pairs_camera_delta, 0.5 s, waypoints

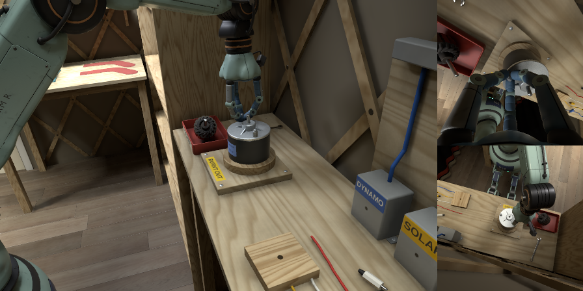R 58 -74 787, 9 91 40, 34 35 -87, 5, tips 0 -11 146, 8 5 146, -9 6 146. Base. Camera 442, -6 -87 -48

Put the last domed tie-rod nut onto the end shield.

position x=+0 y=-1 z=+1 rotation rx=+3.0 ry=+31.9 rz=+13.7 grip=-5 thumb thumb_x=+0 thumb_y=+9 thumb_z=-4 index index_x=-14 index_y=-7 index_z=-8 middle middle_x=+12 middle_y=-8 middle_z=-8 | base forward=+0 left=+0 turn_left=+0.0
